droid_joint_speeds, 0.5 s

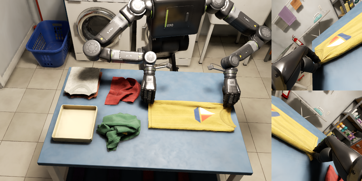R joints 51 55 -82 133 -2 -88 93, 420 -207 33, 33 -7 -94, 92 -20 33, 0, tips 17 39 125, 22 52 126, 3 48 125, -12 47 121, -28 49 110. L joints 48 53 -69 118 12 -55 65, 500 173 34, 32 -7 -94, -92 20 -33, 0, tips 15 -37 124, 21 -51 126, 5 -51 125, -13 -47 122, -28 -49 109. Torso joints 286. Base. Camera 1259 -447 1034, -67 13 -73, 17 99 2

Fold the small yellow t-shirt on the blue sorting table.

[-0.03, -0.01, -0.02, -0.01, -0.05, 0.00, 0.02, 1.00, 0.000, 0.000, 0.000, 0.000, 0.000, 0.000, 0.000, 0.000, 0.000, 0.000, 0.000, 0.000, 0.000, 0.000, 0.000, -0.04, 0.01, 0.00, 0.00, -0.06, 0.02, 0.03, 1.00, 0.000, 0.000, 0.000, 0.000, 0.000, 0.000, 0.000, 0.000, 0.000, 0.000, 0.000, 0.000, 0.000, 0.000, 0.000, 0.000, 0.000, 0.000, 0.000]
